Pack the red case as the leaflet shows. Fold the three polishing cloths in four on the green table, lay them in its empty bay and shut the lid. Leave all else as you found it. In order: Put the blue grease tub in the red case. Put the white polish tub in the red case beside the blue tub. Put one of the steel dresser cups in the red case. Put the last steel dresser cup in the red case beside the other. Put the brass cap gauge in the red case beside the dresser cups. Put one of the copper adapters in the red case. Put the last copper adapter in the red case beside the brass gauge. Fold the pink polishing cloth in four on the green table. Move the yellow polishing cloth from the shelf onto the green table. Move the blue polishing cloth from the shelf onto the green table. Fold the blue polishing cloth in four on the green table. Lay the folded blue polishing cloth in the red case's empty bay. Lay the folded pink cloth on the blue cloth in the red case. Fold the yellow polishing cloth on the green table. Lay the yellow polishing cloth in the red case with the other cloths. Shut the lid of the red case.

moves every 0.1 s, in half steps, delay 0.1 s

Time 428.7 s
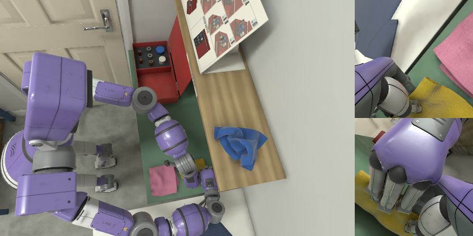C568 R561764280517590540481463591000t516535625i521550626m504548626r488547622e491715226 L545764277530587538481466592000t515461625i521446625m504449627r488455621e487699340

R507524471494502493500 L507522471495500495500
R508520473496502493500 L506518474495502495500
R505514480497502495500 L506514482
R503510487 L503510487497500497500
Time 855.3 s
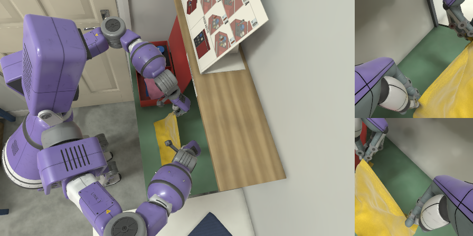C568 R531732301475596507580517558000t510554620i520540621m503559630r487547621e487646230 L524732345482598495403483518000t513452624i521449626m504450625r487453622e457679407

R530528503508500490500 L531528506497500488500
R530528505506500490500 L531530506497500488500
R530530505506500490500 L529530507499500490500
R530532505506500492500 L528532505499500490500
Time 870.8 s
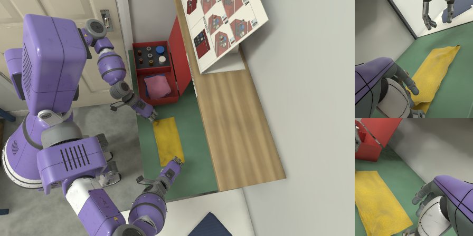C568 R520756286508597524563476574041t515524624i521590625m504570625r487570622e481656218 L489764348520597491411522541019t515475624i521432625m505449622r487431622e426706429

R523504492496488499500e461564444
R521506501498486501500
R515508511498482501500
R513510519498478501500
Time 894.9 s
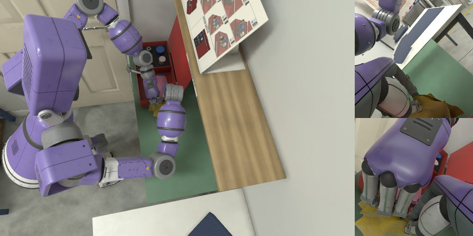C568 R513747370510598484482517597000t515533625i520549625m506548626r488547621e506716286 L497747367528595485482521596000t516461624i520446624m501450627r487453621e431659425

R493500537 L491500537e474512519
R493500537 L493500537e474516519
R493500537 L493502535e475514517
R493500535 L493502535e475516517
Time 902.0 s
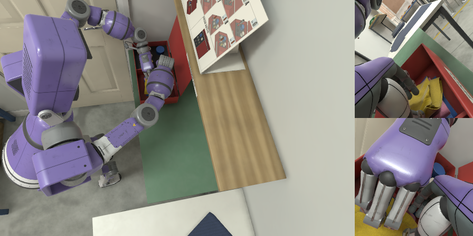C568 R505763415510598484483517597029t515525624i521569625m504568625r487569622e488704328 L489763412529594485482521596028t515475624i521432626m504431625r487431621e411685437

R500472500502500499500e513480495 L499474502502502501500
R499472498502500501500e514482492 L498474501
R502472491502500501500e522484480 L498472501502498501500
R506472482504502501500e533486467 L494472502
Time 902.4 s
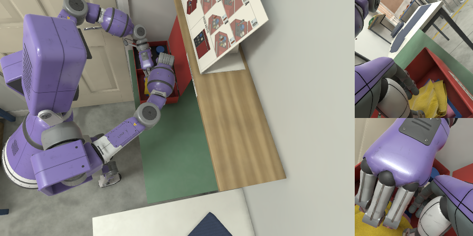C568 R505757415510599486483516597029t515525624i521569625m504568625r487569622e492700326 L489757412528595486483519597028t515475624i521432626m504431625r487431621e409682438

R507470471507502502500 L490468503501496504500
R509470463507504504500 L488470501502496506500
R508470461507504504500 L487470499502496506500e474490503
R510468458507504504500 L488470501501494504500e470498504
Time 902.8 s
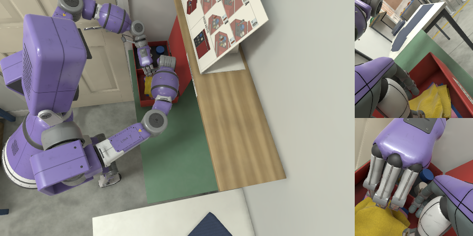C568 R506751408508599491485511598029t515525624i521569625m504568625r487569622e501698314 L486751413526596489479517596028t515475624i521432626m504431625r487431621e405679438

R509472456509504504500 L486472504501494504500
R512476449511502503500 L488472503501494504500
R513482439512502505500 L488478503502494506500
R514486434514504507500 L486482504502494506500
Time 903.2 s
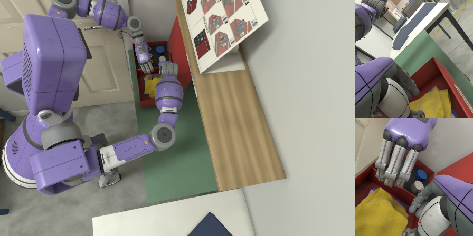C568 R509744396506600500487501599029t515525624i521569625m504568625r487569622e508699299 L483744414523597491474515595028t515475624i521432626m504431625r487431621e400677439

R517490429516504506500 L486484504502494506500
R518490427516504506500 L486484504502494506500
R518490425516504506500 L487484505502494506500e480500503
R516490426516504506500 L487484505501494504500e478504502
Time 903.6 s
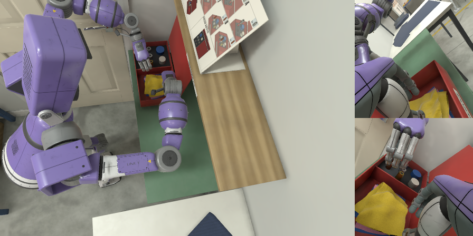C568 R512742381502599512491488599029t515525624i521569625m504568625r487569622e511703278 L480741415520598493469513594028t515475624i521432626m504431625r487431621e397676439

R515492430516504506500 L487486505501492504500e482502501
R514492434514502505500 L489486505502494506500
R510496452509502504500 L490490503501496504500
R508496469507502502500 L495492503
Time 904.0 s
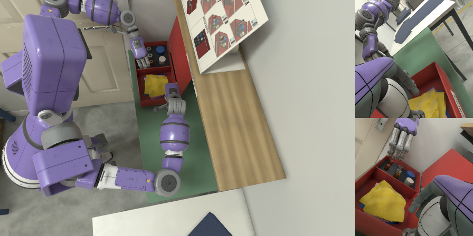C568 R514740368499597522494478597029t515525624i521569625m504568625r487569622e509705261 L478738415517598495464511593028t515475624i521432626m504431625r487431621e393676439

R505498486 L497498503501498502500
hold
hold
hold
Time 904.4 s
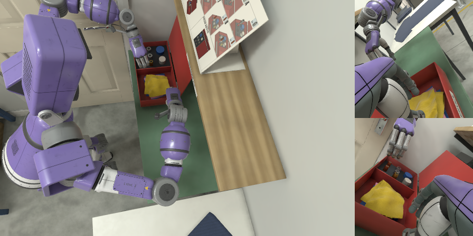C568 R515740366499597524494476597029t515525624i521569625m504568625r487569622e509705258 L477738416516599495463510592028t515475624i521432626m504431625r487431621e393675439

hold
L506504498500502500500t500496501i500506500m500505500r500505500
L514510498501504502500
L526520497503506503500t500495500i500506500m500505500r500505500
R500500500 L534528497503508505500t500498500i500502500m500501500r500504500
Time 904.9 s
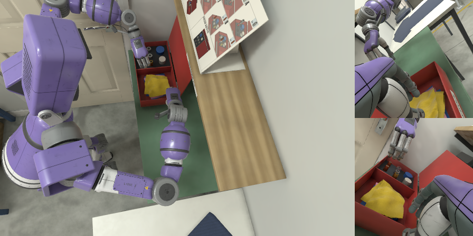C568 R515740366499597524494476597029t515525624i521569625m504568625r487569622e509705259 L481741415515599496467509594018t515470625i521438626m504437625r487436621e398675439

L539530498503508505500t501491497i500506498m500503499
L543532497502508506500t500498500i500501500m500503500
L543534497502510508500t500495499i500503499m500502500
L541534498504510507500t501489497i500507498m500503499
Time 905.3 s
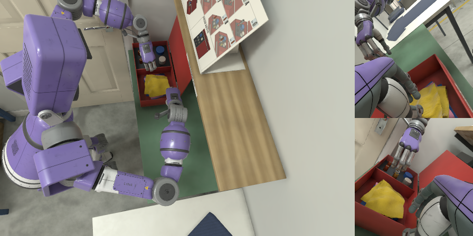C568 R515740366499597524494476597029t515525624i521569625m504568625r487569622e509705259 L489747415510599496472506596011t515466624i521441625m504439625r487439621e412677437

L539534498503508505500t500501500i500499500m500501500
L534532497503508503500
L529530499502506501500t499507502
L521530501502504501500m500499500
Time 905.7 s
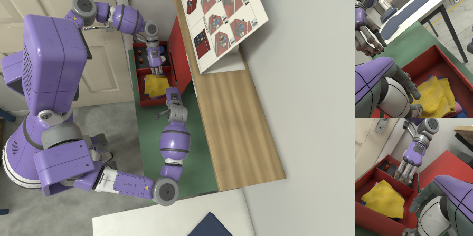C568 R515740366499597524494476597029t515525624i521569625m504568625r487569622e509705259 L496754414506600498478503597011t515466624i521440625m504440625r487439621e424681433

L516530500502502501500
L515528500501502502500
L515526500501502502500
L513526501502502501500
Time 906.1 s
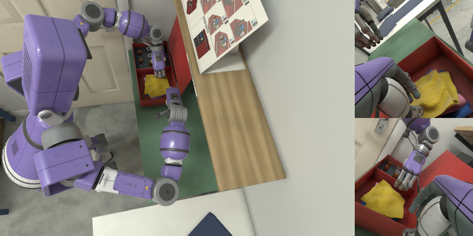C568 R515740366499597524494476597029t515525624i521569625m504568625r487569622e509705259 L499760415504600498479503598013t515467624i521440625m504439625r487439621e429685431

L510520499
L506512500
hold
hold
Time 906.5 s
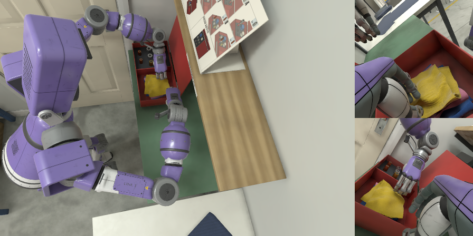C568 R515740366499597524494476597029t515525624i521569625m504568625r487569622e509705259 L501763414504600499480502598013t515467624i521440625m504439625r487439621e432687429

hold
L500502500
L500504500
L500506500
L501508502
L500510500
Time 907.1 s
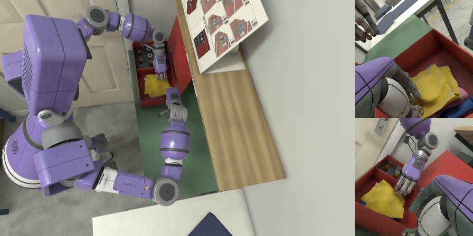C568 R515740366499597524494476597029t515525624i521569625m504568625r487569622e509705259 L501764415504600499480502598013t515467624i521440625m504439625r487439621e432688429

L500510500500502500500
L500510500
L500510500
L500510500
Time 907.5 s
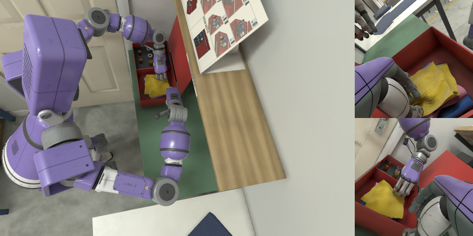C568 R515740366499597524494476597029t515525624i521569625m504568625r487569622e509705259 L501766415504600499481502598013t515467624i521440625m504439625r487439621e433689429

L500510500
L500510500
L500512500
L500510500
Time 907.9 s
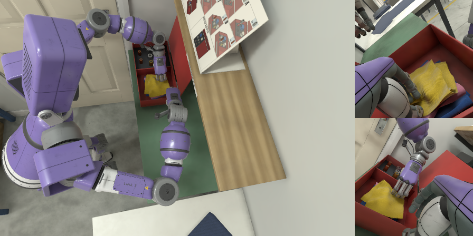C568 R515740366499597524494476597029t515525624i521569625m504568625r487569622e509705259 L501768415504600499480502598013t515467624i521440625m504439625r487439621e433690428

L500510500
L501510502
L500512500
L500510500
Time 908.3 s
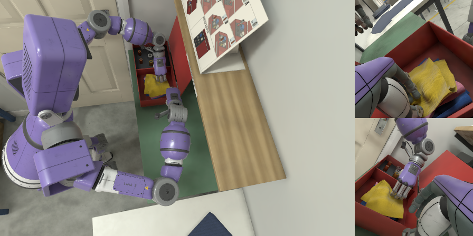C568 R515740366499597524494476597029t515525624i521569625m504568625r487569622e509705259 L501771415504600499481502598013t515467624i521440625m504439625r487439621e434692428

L498508501
hold
L500502500
hold
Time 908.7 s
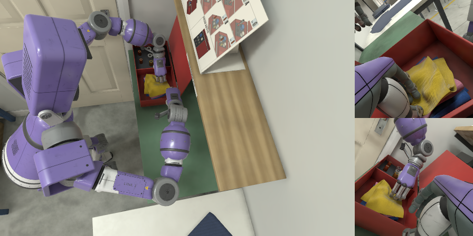C568 R515740366499597524494476597029t515525624i521569625m504568625r487569622e509705259 L501772415504600499481502598013t515467624i521440626m504440626r487439621e434692428

Li500499501m500500501
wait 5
L500498500i500499500
L498492501
L498484501499500502500i500499499m500499499
L500478500i500500499
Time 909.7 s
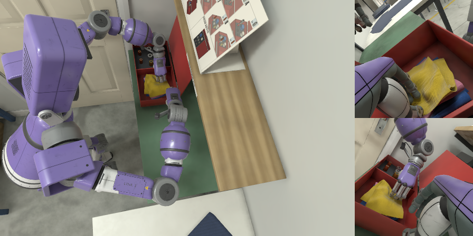C568 R515740366499597524494476597029t515525624i521569625m504568625r487569622e509705259 L501769415503600499480502598013t515467624i521439625m504439625r487439621e433691428

L500476500
L498476501500498500500
L494476502m500501500e489476507
L488478501
